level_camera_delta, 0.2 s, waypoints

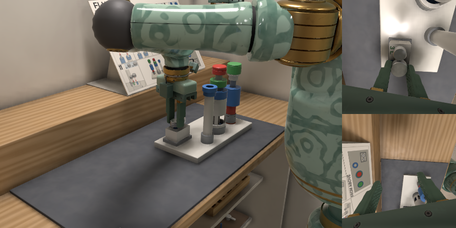R 183 184 1250, 0 100 0, 93 0 -36, 68. L 15 392 915, 0 100 0, 66 1 -75, 28. Base. Camera 483, 0 38 93, 100 -1 0

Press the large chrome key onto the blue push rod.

R499500500 L500507499500500500472 B500500500
